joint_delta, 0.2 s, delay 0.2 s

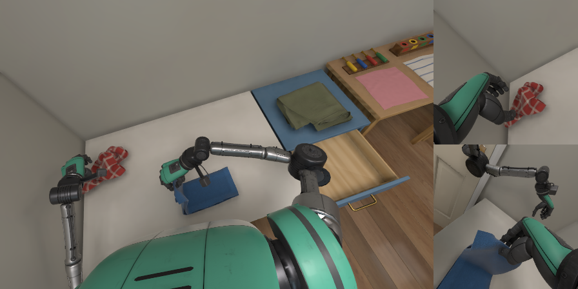R joints 62 37 -69 113 88 -54 -27, 368 69 989, -1 23 -97, -2 97 23, 5, tips 15 31 124, 22 51 126, 2 52 128, -13 48 122, -28 49 109. L joints 13 37 4 119 19 -72 25, 536 355 1023, 33 8 -94, -92 -19 -34, 47, tips 15 -16 125, 21 -77 125, 4 -78 125, -13 -78 122, -28 -80 109. Torso joints 312. Base. Camera 50 -70 1714, 51 -9 -86, -31 -95 -9

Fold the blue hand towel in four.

R444580530514584541381495t506542479i496474487m503484491r500499499l500500500 L500500500499501501499499t500500500i500500500m500500500r500501500l500500500 B500500500
